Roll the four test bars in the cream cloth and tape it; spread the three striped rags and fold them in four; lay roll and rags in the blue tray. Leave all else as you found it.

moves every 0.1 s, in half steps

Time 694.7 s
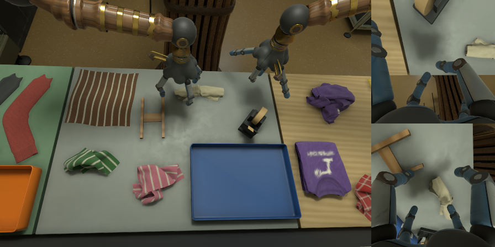C568 R507680364500600500588500548145t500417683i596500681m500582683r405500681e406585373 L591674377501600500430501429026t500523679i646500657m500477679r354500658e676545379

Rt500468497i554500483m500534497r447500484
Rt500480497i529500486r468500484
Rt500493499i514500490r482500487
Rt500496499i510500492r488500490
hold
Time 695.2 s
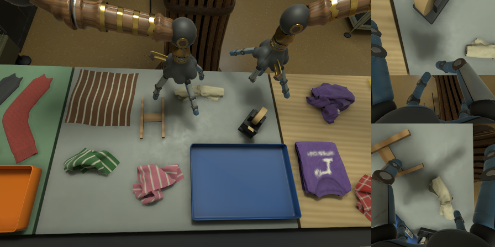C568 R507680364500600500588500548195t500391679i643500660m500609679r356500659e406585373 L591674377501600500430501429026t500523679i646500657m500477679r354500658e676545379

Rt500507499m500498499 L497498501500502500500
R497500501500502500500t500513500m500492500 L494500500500504500500
R494498500t500512500i501500499m500489500 L488500497498506499500
R492498499500502500500t500508500m500489500 L484500496500508500500
R492498499t500505500m500490500 L481502494500510500500
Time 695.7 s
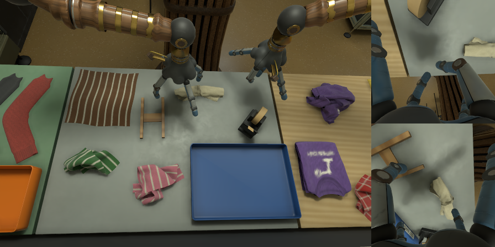C568 R506680363500600500589500546171t500405679i646500658m500596679r354500657e406584374 L588674376501600500426501432026t500523679i646500657m500477679r354500658e674545377

R490498498500502500500t500504500m500490500 L479502493500512500500
R490498498t500505500m500490500 L477502493500514500500
R490498498500504500500t500506500m500490500 L475502492500514500500
R490498498t500507500m500490500 L474504489500514500500
R490498498500502500500t500508500m500490500 L474504489500514500500
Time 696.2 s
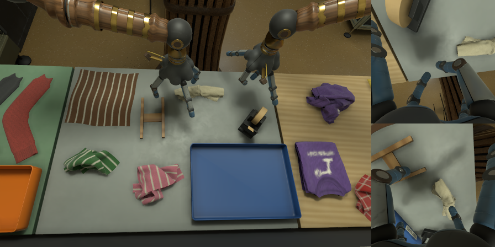C568 R504680362500600500590500544146t500414679i646500658m500580679r354500657e404584375 L582676373501600500418501443026t500523679i646500657m500477679r354500658e667545370

R490498498500502500500t500508500m500489500 L473504491500512500500
R492498499t500507500m500489500 L475504492500512500500
R494498498500502500500t500507500m500489500 L478504491497512501500
R494500498498504499500t500507500m500488500 L478504491497512501500
R494500498t500508500m500488500 L477504493500512500500
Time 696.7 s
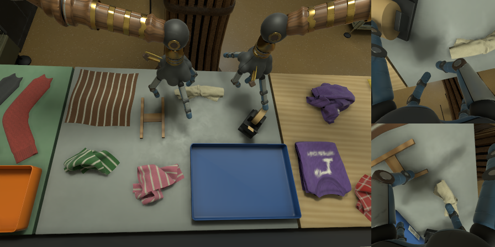C568 R502680361501600499591500542117t500426679i646500657m500563679r354500657e402583376 L575677370501600500412500452026t500523679i646500657m500477679r354500658e660546364

R494498500500502500500t500509500m500487500 L475504492500512500500
R494498500t500511500m500487500 L475504492500512500500
R494500500t500512500m500487500 L475506492500512500500
R494500498500502500500t500512500m500487500 L473506491500512500500
R494498498t500513499m500486499 L474508489500512500500
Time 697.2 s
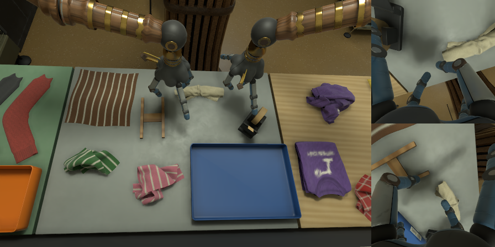C568 R500680360501600500591500541080t500444679i646500657m500544680r354500657e401583377 L568679367501600500407501463026t500523679i646500657m500477679r354500658e651546358

R496498500t500513499m500486499 L476508490500510500500
R496500500t500513500m500487500 L475508492499510502500
R496500498500502500500t500511500m500488500 L475508492499512502500
R496500498t500511500m500489500 L477508493500512500500e475510487
Rt500512500m500494499 L477508493500510500500
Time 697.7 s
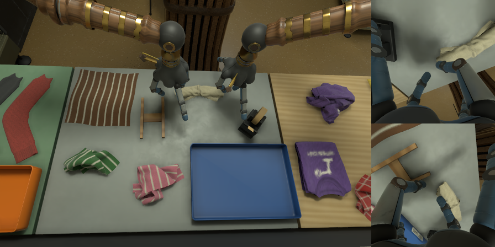C568 R499680359501600500592499540042t500464679i646500657m500525679r354500657e400583378 L562682364501600500404501473026t500523679i646500657m500477679r354500658e644548354

R498500499500502500500t500512500m500496499 L479508493500510500500
R498498499t500512500 L481508494500512500500
R498498499t500502499i499500501m500493498r501500501 L483508495497510501500
R497500501t500508495i494500505m500483492r503500503 L484508496497510501500
R497500501499502502500t500502499i500501500m500498499r500500501 L488508497500512500500
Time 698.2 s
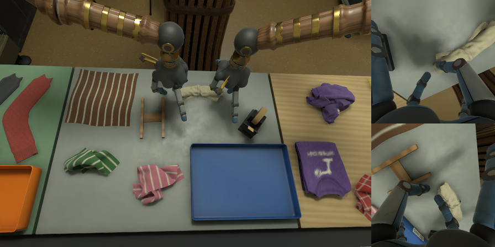C568 R498680359501600500592499539022t500475677i644500659m500517676r355500658e399582378 L557684362500600500402500482026t500523679i646500657m500477679r354500658e638550352

R500500500t500509497i497500503m500493496r503500503 L490508498500512500500
Rt500513494i492500506m500488492r508500506 L492508499500508500500
Rt500497503i502500498m500508504r499500499 L494508500500504500500
Rt500493505 L496510500
R500500500i507500494 L495510502500502500500
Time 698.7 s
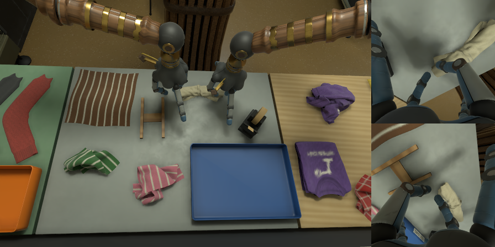C568 R498680359500600500592500538018t500480678i643500660m500517676r356500659e400583378 L555687361501600500401501488026t500523679i646500657m500477679r354500658e634551350

L493512501500504500500
L494512500500504500500
R501502503 L496512500499504502500
L496510500499504502500
L496510500
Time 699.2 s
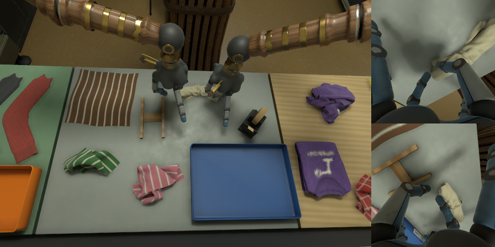C568 R498681358500600500592500538025t500477679i646500658m500522679r355500658e400583378 L553690361500600500400500492026t500523679i646500657m500477679r354500658e632553350

R502500501 L496510500500502500500
L497510501500504500500
L497510501
R499500502 L497508501498502499500
L499506502498502499500
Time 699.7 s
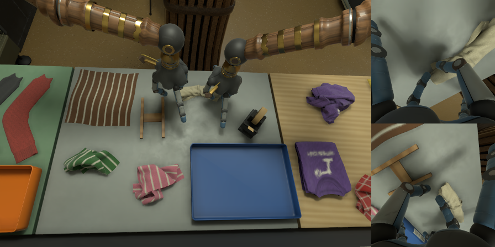C568 R498681358500600500592500538025t500477679i646500658m500522679r355500658e400583378 L552693361501600500400501495026t500523679i646500657m500477679r354500658e630556349

R501500503 L501504503500502500500
L502504501
hold
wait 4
R504498502
hold
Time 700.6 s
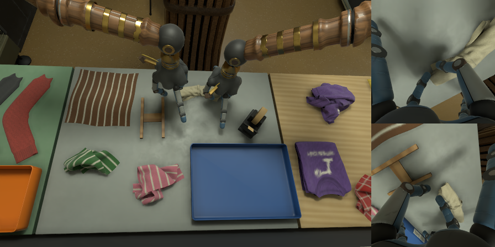C568 R498681358500600500592500538025t500477679i646500658m500522679r355500658e400583378 L552694361501600500400501496026t500523679i646500657m500477679r354500658e629556349

hold
Lm500499500
L497500503499502502500t500503500m500497500
L493504506499504502500
L491506507500504504500
L491506507500504504500
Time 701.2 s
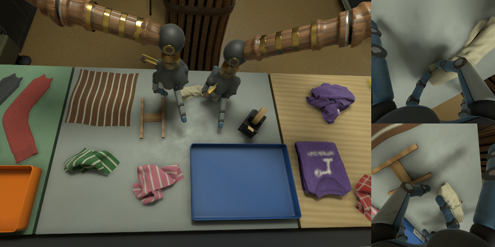C568 R499681358500600500592500538025t500477679i646500658m500522679r355500658e400583378 L550695361499600500400499498031t500526679i646500657m500475679r354500658e629557349

L495508507499504502500
L498508506
L498508504
L500506504
L501504503
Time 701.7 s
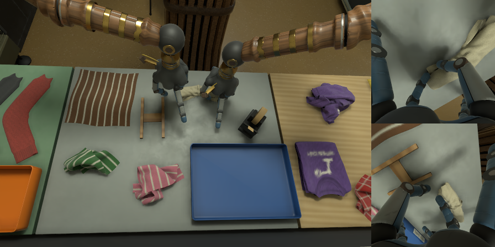C568 R499681358500600500592500538025t500477679i646500658m500522679r355500658e400583378 L549697362498600500400498500031t500526679i646500657m500475679r354500658e628559349

hold
hold
Lt500497500m500502501
Lt500495500m500504500
Lt500495500
Lt500495500m500505500
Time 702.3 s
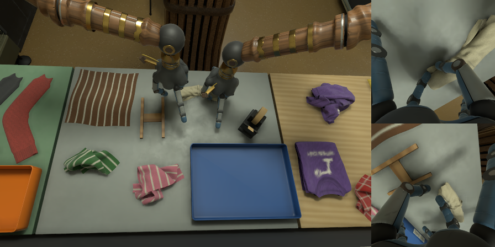C568 R499681358500600500592500538025t500477679i646500658m500522679r355500658e400583378 L549697362498600500400498500022t500521679i646500657m500479678r354500658e628559349

Lt500495500
Lt500495500m500504500
Lt500495500m500504500
Lt500495500m500504500
Lt500495500m500504500
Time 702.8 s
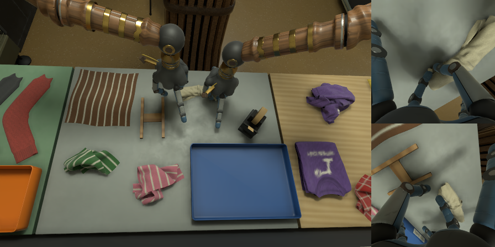C568 R499681358500600500592500538025t500477679i646500658m500522679r355500658e400583378 L549697362498600500400498500010t500514679i646500657m500484679r354500658e628559349

Lt500495500m500505500
Lt500495500m500505500
Lt500494500m500505500
Lt500494500m500505500
Lm500506500
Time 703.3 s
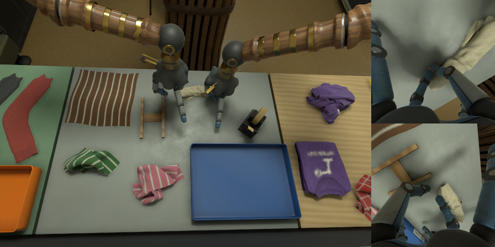C568 R499681358500600500592500538025t500477679i646500658m500522679r355500658e400583378 L549697362498600500400498500000t500508681i646500657m500488680r354500658e628559349

Lt500496498m500504498
Lt500485492i498500502m500517489r502500502
Lt500475486i494500505m500530479r506500505
Lt500469481i490500508m500538471r508500506
Lr508500506
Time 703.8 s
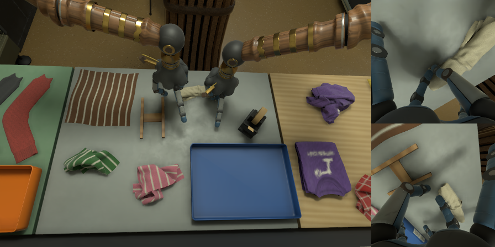C568 R499681358500600500592500538025t500477679i646500658m500522679r355500658e400583378 L549697362498600500400498500000t500506681i639500664m500488681r361500663e628559349

Li492500506m500539471r508500506
Li492500506r508500506
Li492500505r508500505
Li492500505r508500505
Li493500504r508500505
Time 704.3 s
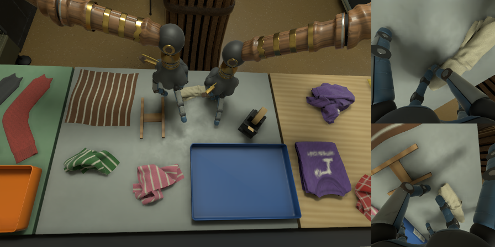C568 R499681358500600500592500538025t500477679i646500658m500522679r355500658e400583378 L549697362498600500400498500000t500506681i627500672m500488681r373500671e628559349

Li492500504r508500505
Lr507500504
Li494500503
Li494500503
Lr502500500
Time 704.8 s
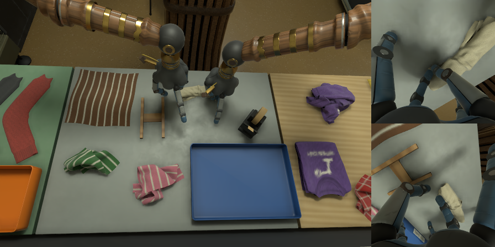C568 R499681358500600500592500538025t500477679i646500658m500522679r355500658e400583378 L549697362498600500400498500000t500506681i617500676m500488681r381500676e628559349

hold
Lr502500501
Lr502500501
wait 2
L506502502500498504500
L506498500500498506500
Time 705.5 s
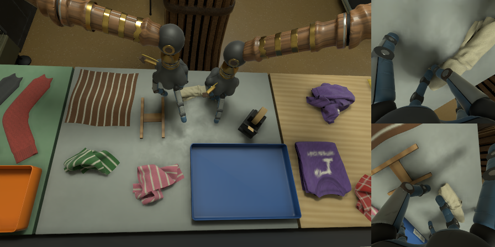C568 R498681358500600500592500538025t500477679i646500658m500522679r355500658e400583378 L549697362497600500400497499000t500506681i616500677m500488681r384500677e630559350

L509494499500498511500
L506490500499498513500
L507488499500498511500
L504490500501500509500
hold
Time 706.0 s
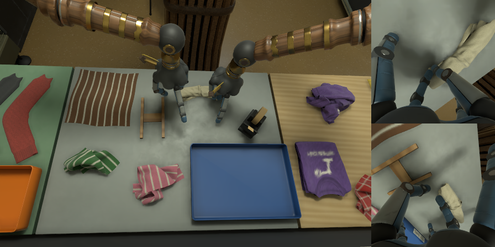C568 R499681358500600500592500538025t500477679i646500658m500522679r355500658e400583378 L550694361487599500401487498000t500506681i616500677m500488681r384500677e638558353

hold
hold
hold
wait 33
R514502502 L504498502498498504500
R527506503 L504498500500498506500
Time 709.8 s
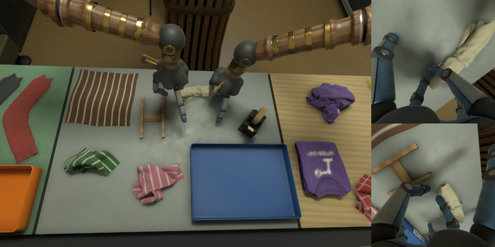C568 R499681358500600500592500538025t500477679i646500658m500522679r355500658e401584377 L550694361486599500401486498000t500506681i616500677m500488681r384500677e640558354

R536510502 L506500500500498511500
R540512502 L506500500501496513500
R539512501 L506498500501496513500
R534514501 L506498500500496511500
R527516503 L504500502500498511500
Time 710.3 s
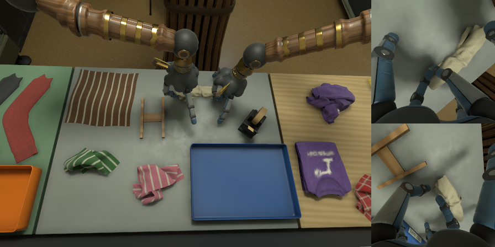C568 R509685358500600500592500538025t500477679i646500658m500522679r355500658e410589373 L551694361476597500403476494000t500506681i616500677m500488681r384500677e648559358

R519520501 L502500501500498511500
R516520502499500497500 L504500500501498509500
R514522504 L504500502501498509500
R510518502 L502498501499498508500
R507514503 L501498503500500506500
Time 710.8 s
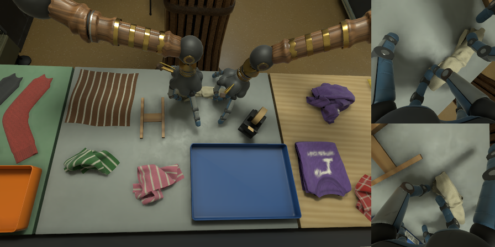C568 R514691358501600500592500538025t500477679i646500658m500522679r355500658e414593373 L552695361468595499406468493000t500506681i616500677m500488680r384500677e654561362

hold
hold
hold
hold
hold
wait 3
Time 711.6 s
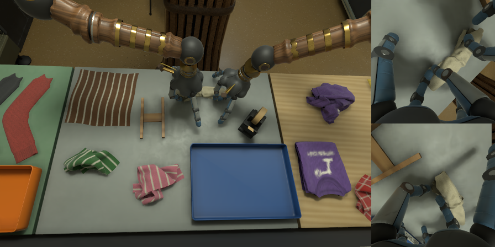C568 R514692358501600500592499538025t500477679i646500658m500522679r355500658e415594373 L552695361466594500406466493000t500506681i616500677m500488680r384500677e654561363

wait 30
R499500502
R501506503
R500512504
R500516504
R498518504
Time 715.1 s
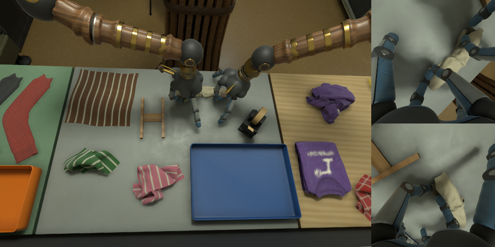C568 R514695359501600500592499538025t500477679i646500658m500522679r355500658e415595373 L552695361466594500406466493000t500507681i616500677m500488680r384500677e654561363

R498516504
R498512504
hold
hold
R499500502
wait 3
Rt500504500m500497500
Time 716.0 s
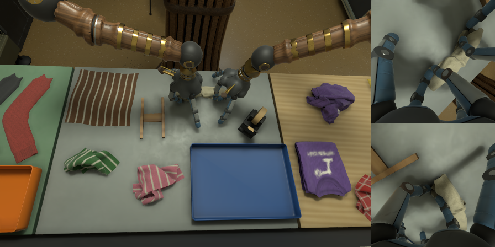C568 R514697359501600500592499538025t500478679i646500658m500522679r355500658e415596374 L552695361466594500406466493000t500507681i616500677m500488680r384500677e654561363

Rt500505500m500496500
Rt500505500m500495500
Rt500505500m500495500
Rt500505500m500495500
Rt500505500m500495500
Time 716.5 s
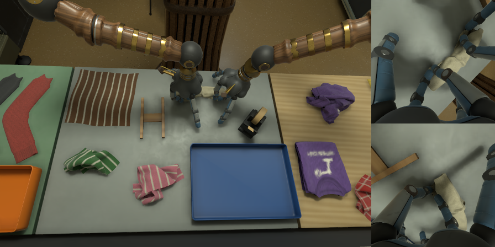C568 R514697359501600500592499538012t500485679i646500658m500517679r355500658e415596374 L552695361466594500406466493000t500507681i616500677m500488680r384500677e654561363

Rt500505500m500495500
Rt500505500m500494500
Rt500506500m500494500
Rt500506499m500494499
Rt500507500m500498499
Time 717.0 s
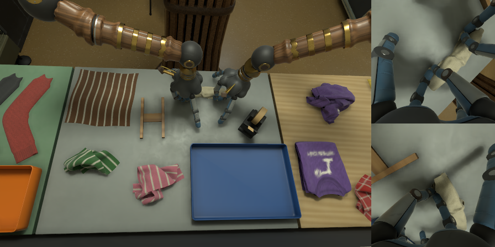C568 R514697359501600500592499538000t500492680i646500658m500511680r355500658e415596374 L552695361466594500406466493000t500507681i616500677m500488680r384500677e654561363

Rt500510497i499500501m500489494r501500501
Rt500517489i494500505m500475485r506500505
Rt500524481i492500506m500463473r508500506
Rt500526480i492500506m500461471r508500506
Ri492500506r508500506
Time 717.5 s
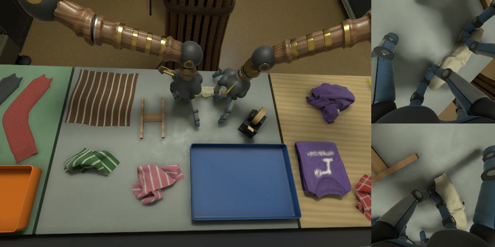C568 R514697359501600500592499538000t500493680i639500663m500510679r361500663e415596374 L552695361466594500406466493000t500507681i616500677m500489680r384500677e654561363

Ri492500505m500463473r508500505
Ri492500505r508500505
Ri492500505r508500505
Ri492500504r508500505
Ri493500504r508500505
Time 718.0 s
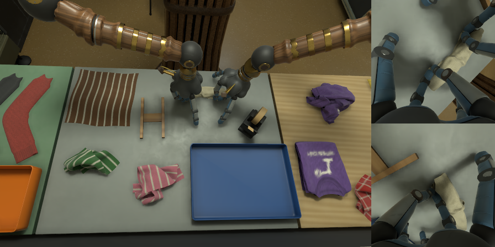C568 R514697359501600500592499538000t500493680i626500671m500509679r374500672e415596374 L552695361466594500406466493000t500507681i616500677m500489680r384500677e654561363

Ri493500504r509500504
Rr508500504
Ri495500503
Ri495500503
hold
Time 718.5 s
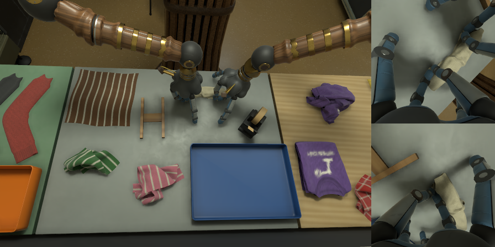C568 R514697359501600500592499538000t500493680i619500675m500509679r384500677e415596374 L552695361466594500406466493000t500507681i616500677m500489680r384500677e654561363

hold
R497498501500502500500
R496494498500506496500
R494490498499508493500
R494486500500508494500
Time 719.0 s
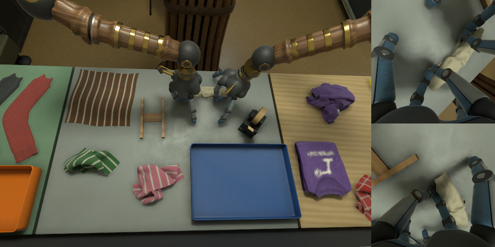C568 R514696358503600500594497535000t500493680i616500677m500509679r384500677e413596376 L552695361466594500406466493000t500507681i616500677m500489680r384500677e654561363

R496486500500506494500
R498490499500504494500
R498494499
hold
hold
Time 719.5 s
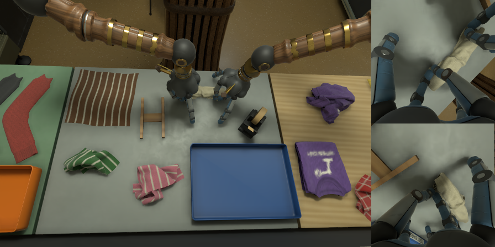C568 R513694358507600500595493532000t500493680i616500677m501509680r384500677e410596378 L552694361466594500406466493000t500507682i616500677m500489680r384500677e654561363

Rm499464472
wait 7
R499498502 L502496501
R497496501500502500500 L503494499501498498500
R496494500501504498500 L503494499500498496500
R496492500 L503492499500500496500e492492492
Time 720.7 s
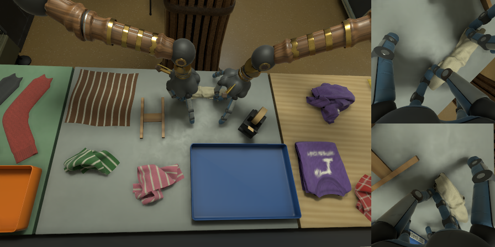C568 R513693358507600500595493531000t500493680i616500677m501509680r384500677e409596379 L552694360467594500406467492000t500507682i616500677m500489680r384500677e654560362

R494490500499502497500 L503490499500502496500e492490492
R494490500499504497500 L505490498500500496500e489488491
R494490500 L505490498500500494500e488484488
R494490500500504500500 L505488498500500494500e486484488
R494490498501504498500 L503488497500500496500e486482488
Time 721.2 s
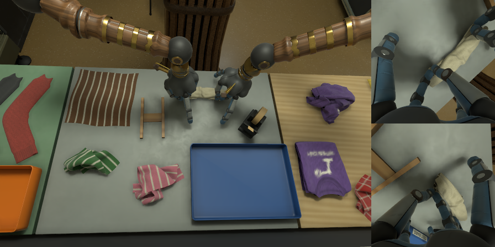C568 R511691357509600500596491528000t500493680i616500677m501509680r384500677e407595380 L553691359472596500404472492000t500507682i616500677m500489680r384500677e652557361

R494492498 L503488497500500496500
R494492500500502500500 L504490500500500496500
R494492500500504500500 L504492500500500496500
R496492500 L503492499500500496500
R497494501 L502494501
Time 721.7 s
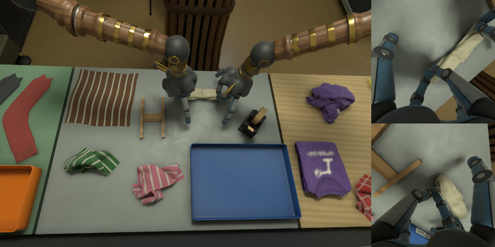C568 R510689357510599500596490525000t500493680i616500677m501509680r384500677e405594381 L554689358476597500403476492000t500507682i616500677m500489680r384500677e650553359

L501496503
hold
hold
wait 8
R497496501 L502496501
R497494501500502500500 L502496501501500498500
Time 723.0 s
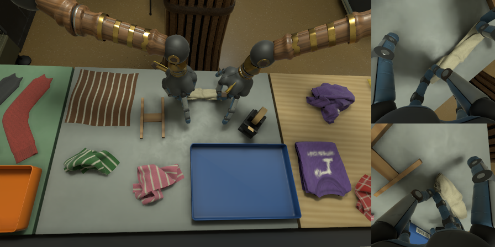C568 R510689356510599500596490525000t500493680i616500677m501509680r384500677e405594381 L555689358476597500403476492000t500507682i616500677m500489680r384500677e650553358

R496490500 L502494501500500496500
R496490500 L504494502
R496488500500502500500 L504492500500500496500
R496486500 L504492500500500496500
R496486500500502500500 L503492499500500496500
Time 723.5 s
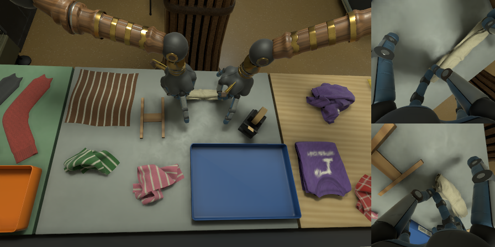C568 R509686356511599500597490523000t500493680i616500677m501509680r384500677e403593382 L555687358480598500402480492000t500507682i616500677m500489680r384500677e648551357

R496488500 L504492500500500496500
R496490500500502500500 L504492500500500496500
R496490500 L504494502
R496492500500502500500 L502494501501500498500
R497492501 L502496501501500498500
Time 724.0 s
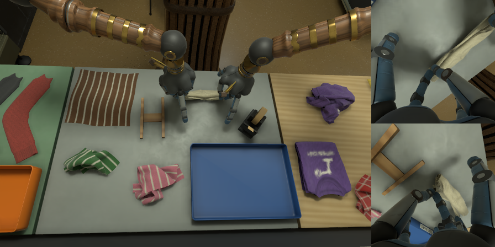C568 R508684356511599500597489521000t500493680i616500677m501509680r384500677e402592382 L556686357482598500402482492000t500507682i616500677m500489680r384500677e647548356

hold
L501498503
hold
hold
hold
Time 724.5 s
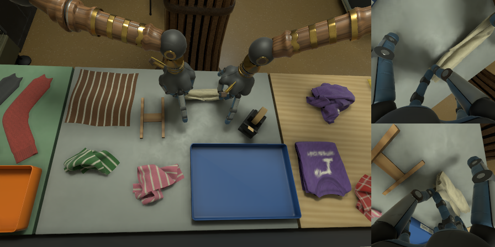C568 R508683356511599500597490521000t500493680i616500677m501509680r384500677e402592382 L556686357483598500402483492000t500507682i616500677m500489680r384500677e647548356

hold
hold
L501498503
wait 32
L501498503499500497500
R499498502 L504498502
R497498501500502500500 L504498502
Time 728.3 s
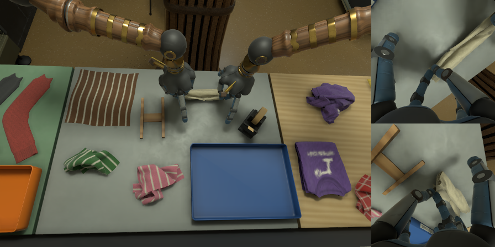C568 R508683356511599500597490521000t500493680i616500677m501509680r384500677e402592382 L556686357484599500402484492000t500507682i616500677m500489680r384500677e646548355

R497498503 L506498502501500498500
R497498503500502500500 L506498502
R496500500500502500500 L506496502499500497500
R496500500500502500500 L506496502499500497500
R497498503500502500500 L506498502
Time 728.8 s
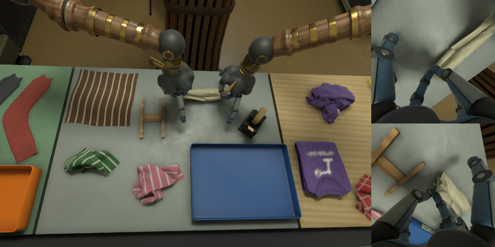C568 R507683355511599500598489519000t500493680i616500677m501509680r384500677e401592383 L558686357485599500401485492000t500507682i616500677m500489680r384500677e646547355

R498498504500502500500 L506498502501500498500
R499498502500502500500
hold
hold
R499498502
